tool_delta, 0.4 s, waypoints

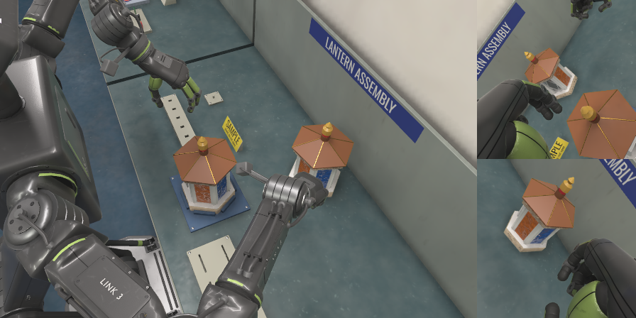R 129 721 415, 0 100 0, 60 0 80, 17, tips 17 24 106, 17 69 108, 6 43 74, -10 40 66, -21 39 59. L -153 613 632, 0 100 0, -99 0 12, 60, tips 15 -9 124, 24 -85 125, 6 -85 125, -10 -40 66, -21 -39 60. Base. Camera 1731, 0 80 61, 100 0 0

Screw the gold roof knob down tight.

done
